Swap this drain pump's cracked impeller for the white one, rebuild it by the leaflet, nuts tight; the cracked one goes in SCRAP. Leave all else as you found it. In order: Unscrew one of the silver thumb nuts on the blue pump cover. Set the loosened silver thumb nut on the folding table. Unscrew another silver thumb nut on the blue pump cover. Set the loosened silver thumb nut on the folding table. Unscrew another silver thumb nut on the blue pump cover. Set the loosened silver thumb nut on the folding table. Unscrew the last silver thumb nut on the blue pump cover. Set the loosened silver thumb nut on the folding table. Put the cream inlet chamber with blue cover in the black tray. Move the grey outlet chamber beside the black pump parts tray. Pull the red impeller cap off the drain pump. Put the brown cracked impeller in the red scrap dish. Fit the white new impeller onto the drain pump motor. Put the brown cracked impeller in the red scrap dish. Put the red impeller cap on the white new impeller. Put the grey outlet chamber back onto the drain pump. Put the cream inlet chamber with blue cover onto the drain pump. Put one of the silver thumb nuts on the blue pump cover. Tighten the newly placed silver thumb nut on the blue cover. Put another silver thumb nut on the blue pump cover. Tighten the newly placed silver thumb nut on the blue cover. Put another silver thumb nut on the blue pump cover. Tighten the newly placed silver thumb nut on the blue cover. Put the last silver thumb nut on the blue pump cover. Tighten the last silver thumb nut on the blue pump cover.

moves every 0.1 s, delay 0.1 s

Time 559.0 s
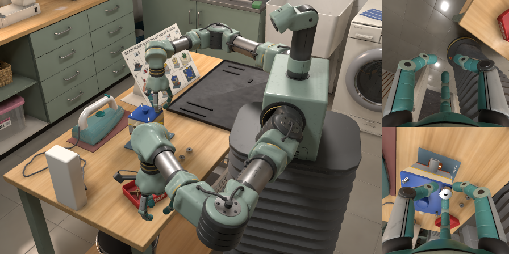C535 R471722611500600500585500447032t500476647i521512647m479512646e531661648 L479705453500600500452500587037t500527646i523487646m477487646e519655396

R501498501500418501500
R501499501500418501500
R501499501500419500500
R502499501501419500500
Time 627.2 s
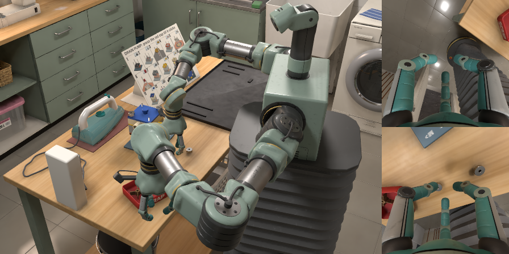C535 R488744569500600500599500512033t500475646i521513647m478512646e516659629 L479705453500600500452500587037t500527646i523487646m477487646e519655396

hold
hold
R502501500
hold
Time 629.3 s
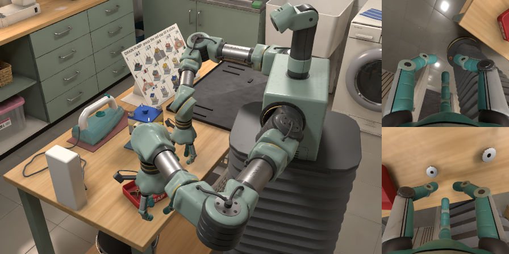C535 R497747560500600500598500521033t500475646i521513647m478512646e513663623 L479705453500600500452500587037t500527646i523487646m477487646e519655396

R512499491
hold
hold
hold
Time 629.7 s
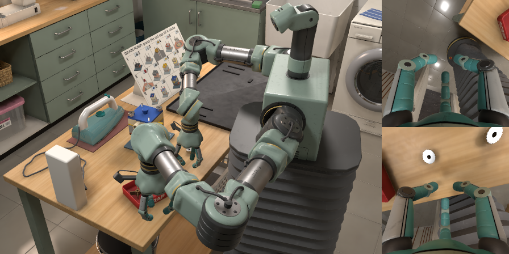C535 R502747556500600500598500521033t500475646i521513647m478512646e511664621 L479705453500600500452500587037t500527646i523487646m477487646e519655396

hold
R498499502
R492499503
R482499507
R473499510
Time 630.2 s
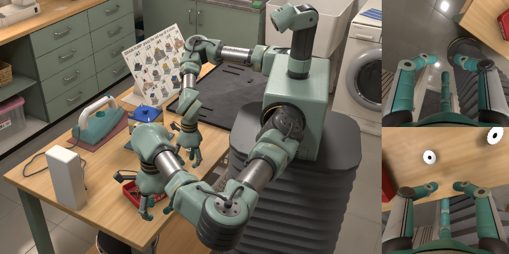C535 R501748556500600500598500521033t500475646i521513647m478512646e511664621 L479705453500600500452500587037t500527646i523487646m477487646e519655396

R466499512
R465499512
R470499510
R478499508
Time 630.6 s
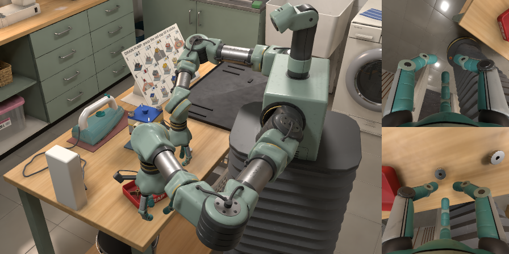C535 R491748559500600500598500521033t500475646i521513647m478512646e512663621 L479705453500600500452500587037t500527646i523487646m477487646e519655396

hold
R495498503
hold
hold
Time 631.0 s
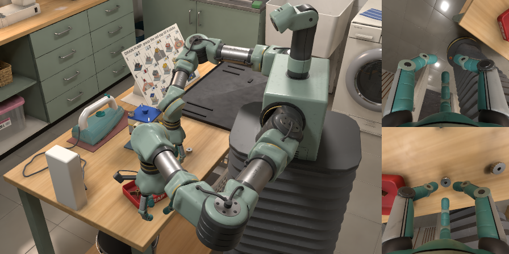C535 R486748560500600500598500521033t500475646i521513647m478512646e512663621 L479705453500600500452500587037t500527646i523487646m477487646e519655396

R501499501
hold
R501499500
R504499497
R509499493
R517499485
R524499477
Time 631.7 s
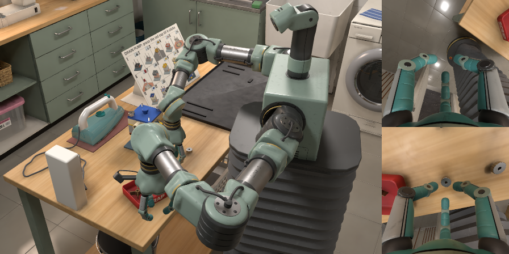C535 R487748560500600500598500521033t500475646i521513647m478512646e511663621 L479705453500600500452500587037t500527646i523487646m477487646e519655396

R528499472
R529499471
R524499477
R518499484
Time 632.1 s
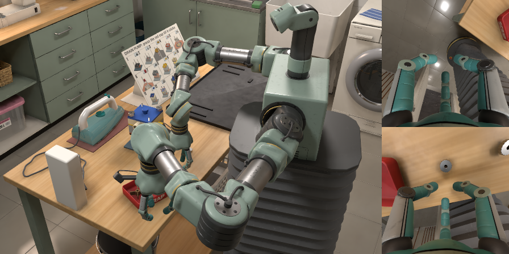C535 R494748552500600500598500521033t500475646i521513647m478512646e509664616 L479705453500600500452500587037t500527646i523487646m477487646e519655396

hold
hold
hold
hold
